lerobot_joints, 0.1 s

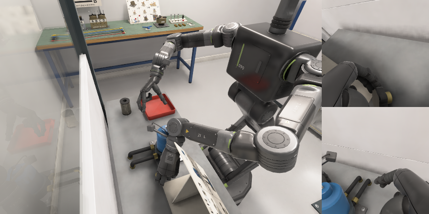R joints 66 48 -71 107 -116 43 -113, 502 -65 180, -8 64 -77, 99 12 0, 96, tips 15 -10 124, 23 103 125, 6 104 126, -10 40 66, -21 39 59. L joints 77 29 -100 85 44 -83 127, 558 189 32, 11 -12 -99, -54 -84 4, 36, tips 15 -20 124, 24 -71 125, 6 -72 125, -10 -40 64, -21 -39 58. Torso joints 336. Base. Camera 680 515 709, -26 -70 -66, -94 34 0
{"right_j1.pos": 65.8, "right_j2.pos": 47.7, "right_j3.pos": -71.4, "right_j4.pos": 107.2, "right_j5.pos": -116.0, "right_j6.pos": 43.0, "right_j7.pos": -113.0, "right_grip.pos": 100, "right_thumb_x.pos": 15.1, "right_thumb_y.pos": -10.4, "right_thumb_z.pos": 123.6, "right_index_x.pos": 23.2, "right_index_y.pos": 102.7, "right_index_z.pos": 125.3, "right_middle_x.pos": 5.9, "right_middle_y.pos": 104.1, "right_middle_z.pos": 125.6, "right_ring_x.pos": -10.2, "right_ring_y.pos": 40.0, "right_ring_z.pos": 66.2, "right_little_x.pos": -21.4, "right_little_y.pos": 39.5, "right_little_z.pos": 59.3, "left_j1.pos": 77.1, "left_j2.pos": 29.4, "left_j3.pos": -100.4, "left_j4.pos": 85.2, "left_j5.pos": 44.2, "left_j6.pos": -83.2, "left_j7.pos": 126.6, "left_grip.pos": 38, "left_thumb_x.pos": 14.8, "left_thumb_y.pos": -20.1, "left_thumb_z.pos": 124.3, "left_index_x.pos": 23.6, "left_index_y.pos": -71.2, "left_index_z.pos": 125.4, "left_middle_x.pos": 5.9, "left_middle_y.pos": -71.5, "left_middle_z.pos": 125.1, "left_ring_x.pos": -9.7, "left_ring_y.pos": -40.3, "left_ring_z.pos": 64.2, "left_little_x.pos": -20.9, "left_little_y.pos": -39.2, "left_little_z.pos": 57.7, "t1.pos": 336.2, "forward.pos": 0.0, "left.pos": 0.0, "turn_left.pos": 0.0}

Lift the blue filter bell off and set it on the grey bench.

{"right_j1.pos": 65.8, "right_j2.pos": 47.8, "right_j3.pos": -71.4, "right_j4.pos": 107.3, "right_j5.pos": -116.1, "right_j6.pos": 42.9, "right_j7.pos": -113.0, "right_grip.pos": 100, "right_thumb_x.pos": 15.1, "right_thumb_y.pos": -10.8, "right_thumb_z.pos": 123.1, "right_index_x.pos": 23.2, "right_index_y.pos": 104.1, "right_index_z.pos": 125.2, "right_middle_x.pos": 5.9, "right_middle_y.pos": 104.0, "right_middle_z.pos": 125.6, "right_ring_x.pos": -10.3, "right_ring_y.pos": 40.8, "right_ring_z.pos": 65.6, "right_little_x.pos": -21.1, "right_little_y.pos": 39.5, "right_little_z.pos": 59.3, "left_j1.pos": 79.9, "left_j2.pos": 29.1, "left_j3.pos": -100.3, "left_j4.pos": 85.4, "left_j5.pos": 46.6, "left_j6.pos": -84.5, "left_j7.pos": 125.4, "left_grip.pos": 21, "left_thumb_x.pos": 18.0, "left_thumb_y.pos": -50.9, "left_thumb_z.pos": 115.2, "left_index_x.pos": 21.6, "left_index_y.pos": -55.6, "left_index_z.pos": 121.4, "left_middle_x.pos": 5.6, "left_middle_y.pos": -55.9, "left_middle_z.pos": 120.0, "left_ring_x.pos": -9.7, "left_ring_y.pos": -40.2, "left_ring_z.pos": 61.3, "left_little_x.pos": -20.0, "left_little_y.pos": -39.2, "left_little_z.pos": 55.3, "t1.pos": 336.3, "forward.pos": -0.2, "left.pos": 0.0, "turn_left.pos": 0.0}
